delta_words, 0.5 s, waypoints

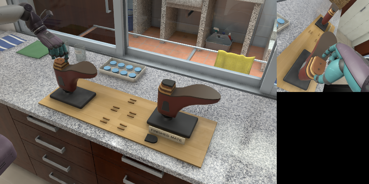R -362 562 986, 3 100 -1, 89 -3 -45, 40, tips 15 8 125, 15 82 126, 6 43 69, -10 41 61, -22 39 56. Base. Camera 785, 0 61 79, 100 0 0

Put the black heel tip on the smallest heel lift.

R right 55 up 48 near 60 open 4t500498500i500505500m500500504r500500504l501500504 B500500500
